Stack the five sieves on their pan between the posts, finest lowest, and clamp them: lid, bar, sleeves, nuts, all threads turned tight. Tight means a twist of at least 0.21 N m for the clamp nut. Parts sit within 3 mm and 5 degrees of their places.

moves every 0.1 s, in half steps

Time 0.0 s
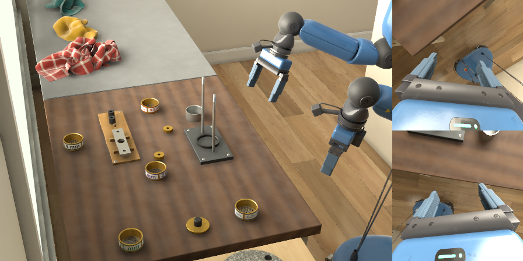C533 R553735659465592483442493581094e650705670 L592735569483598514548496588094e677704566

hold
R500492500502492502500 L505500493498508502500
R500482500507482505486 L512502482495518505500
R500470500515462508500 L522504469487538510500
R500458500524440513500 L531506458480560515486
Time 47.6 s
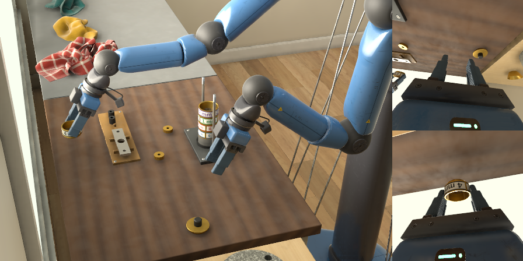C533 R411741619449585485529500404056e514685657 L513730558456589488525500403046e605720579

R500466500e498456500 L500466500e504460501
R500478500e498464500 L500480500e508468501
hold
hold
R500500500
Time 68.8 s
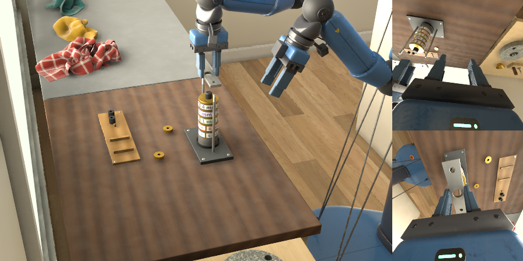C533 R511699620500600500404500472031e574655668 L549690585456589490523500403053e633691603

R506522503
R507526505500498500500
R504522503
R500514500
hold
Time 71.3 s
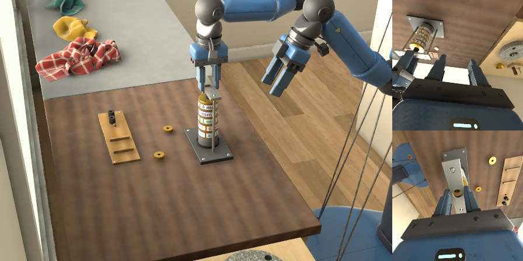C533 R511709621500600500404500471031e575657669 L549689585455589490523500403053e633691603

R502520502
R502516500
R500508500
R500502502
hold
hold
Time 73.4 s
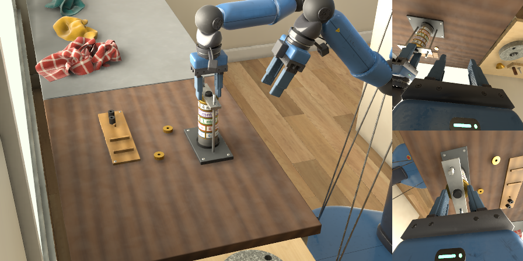C533 R511716621500600500404500472045e575658669 L549689585455589490523500403053e633691603

hold
hold
hold
hold
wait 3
R502484500
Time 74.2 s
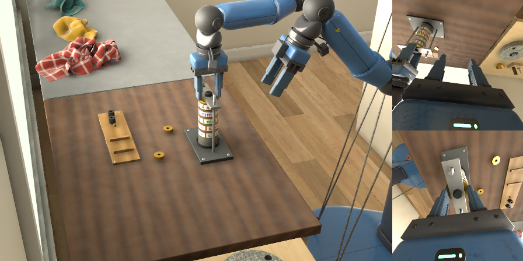C533 R511716621500600500404500472045e575658669 L549689585455589490523500403053e633691603

R500468500500498502500
R497456510500488502500
R493452525498474502489
R484456544495448505500
R475464560493424509500
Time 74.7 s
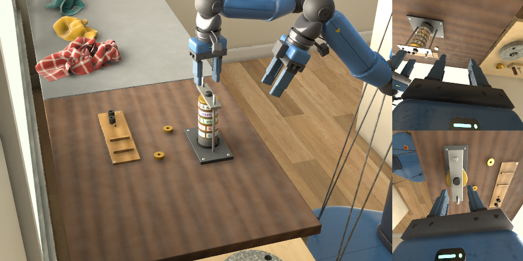C533 R509705626498600498413497451041e575661673 L550689585455589490523500403053e633691603

R465474561492416515500
R462482553491418521500
R463486543491428523500
R468488536493440523500
R477492525496458517500
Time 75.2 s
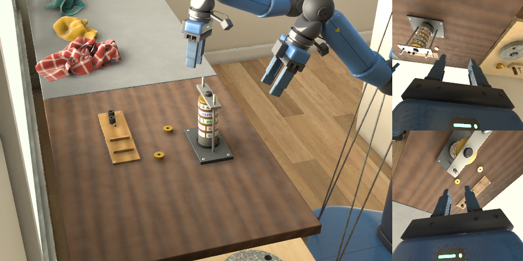C533 R500700640485597484467479408034e576668684 L549689585455589490523500403053e633691603

R486496518499476510500
R493496509
R498500502500498502500
hold
R502500500
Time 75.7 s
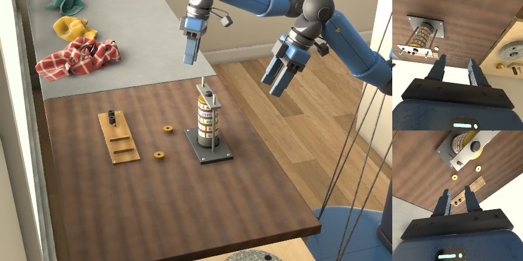C533 R498699643482597481479478405034e576670686 L549689585455589490523500403053e633691603

hold
B502500500
B506500500
B510500500
B515500500
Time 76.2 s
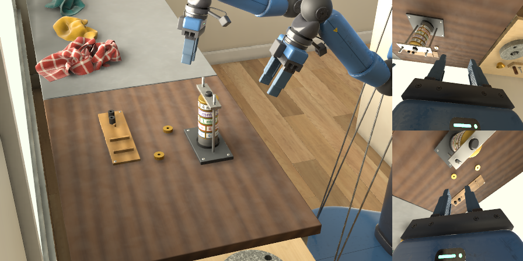C533 R496699642482597482479478405034e574670685 L547689584455589490523500403053e631691603

B519500500
R496502499 B523499500
B525499500
B527500500
B529500500
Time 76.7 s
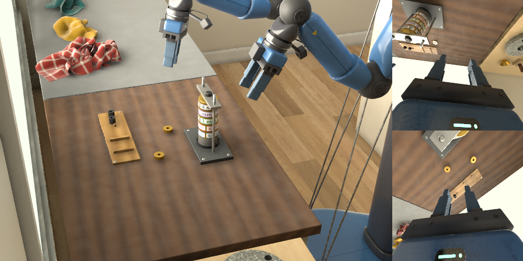C533 R482699638482597482478478405034e562670682 L533689581455589490523500403053e619691599

B531500500
B532500500
B532500500
B531499500
B530499501
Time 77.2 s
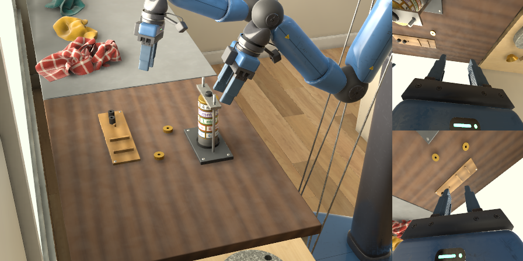C533 R466699633482597482478478405034e545670677 L518690576456589490523500403053e602691595

B528500501
B526500500
B524500499
B521500500
B517500500
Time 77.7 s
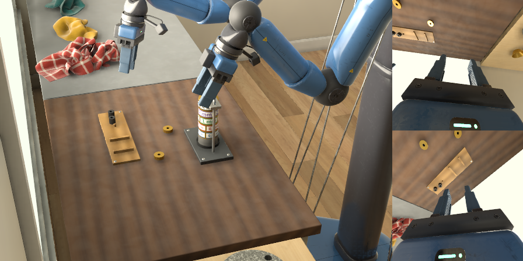C533 R452699629482597482479478405034e532669673 L504690572456589490523500403053e589691591

B512500500
B508500500
B504500500
hold
hold
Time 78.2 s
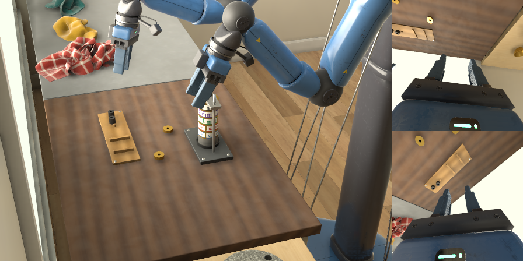C533 R449699629482597482479478405034e528669672 L501689571456589490523500403053e585691589

hold
hold
hold
R495512509500492502500
R490528519501482508500
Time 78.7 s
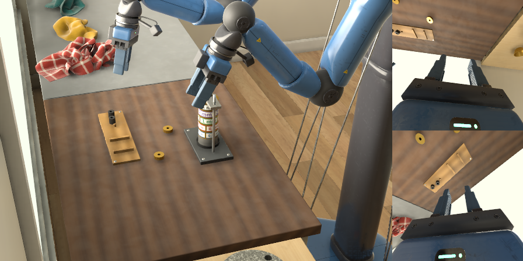C533 R449701630481596481483478404034e528670672 L501689571456589490523500403053e585691589

R484550532500462516500
R475568543501444522500
R470582550504432530500
R468586550505428536500
R470586552507428537500
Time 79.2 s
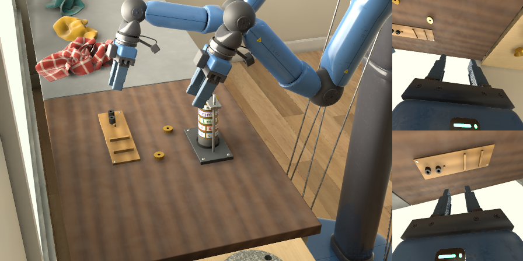C533 R441722642471591470543484411034e533678682 L501689571455589490523500403053e585691589

R470580552509432537500
R475570542508448529500
R483558526505468520500
R490536513503486510500
R494518503502496504500
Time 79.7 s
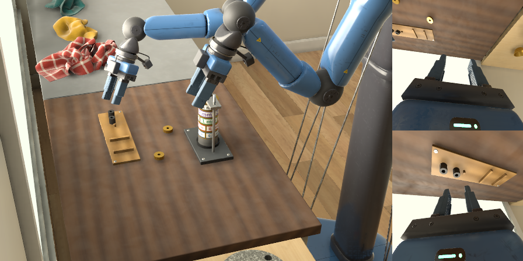C533 R436737650466587464572500431034e534680688 L501689571455589490523500403053e585691589

R498506498
R502502498500500500500
R502500500
hold
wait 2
R502514498
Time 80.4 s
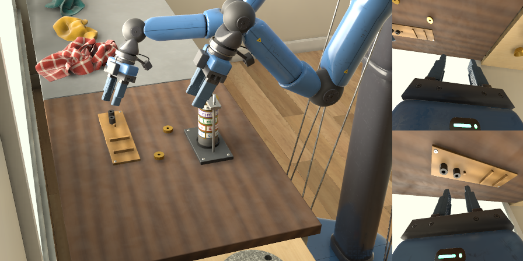C533 R436738650466587464573500431034e534679688 L501689571455589490523500403053e585691589

R501532496
R499548492
R495554491
R495542493
R498526496
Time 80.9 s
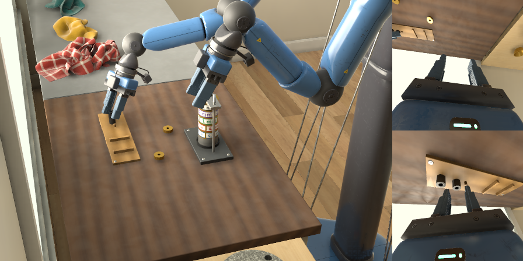C533 R435750648466587464573500431034e530676687 L501689571455589490523500403053e585691589

hold
hold
hold
R500500500500500500466
hold
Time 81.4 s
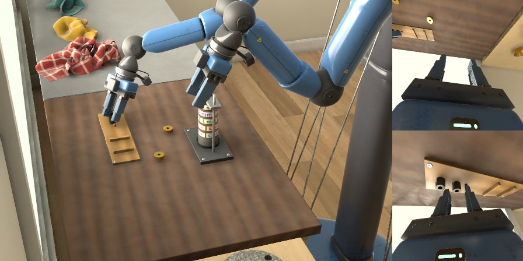C533 R435751648466587464573500431034e529676686 L501689571455589490523500403053e585691589

R500502500
hold
R500500500
hold
hold
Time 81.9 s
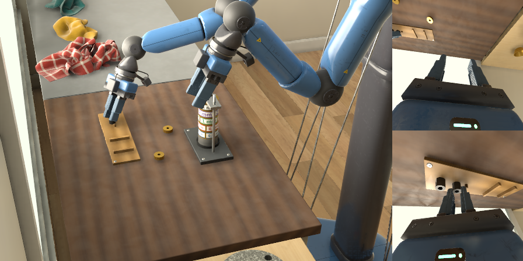C533 R435751648466587464573500431018e529675686 L501689571455589490523500403053e585691589

hold
R500486500
R502470500
R517458492
R534450484
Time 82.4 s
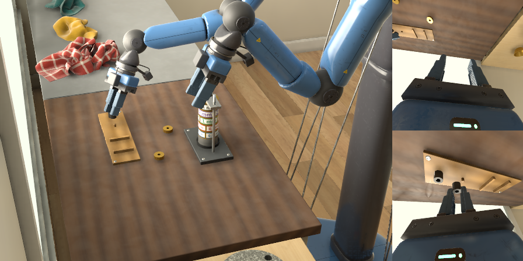C533 R437744647466587464573500431018e533678687 L501689571456589490523500403053e585691589

R555448473
R570448463
R577450458
R579454458
R581456457
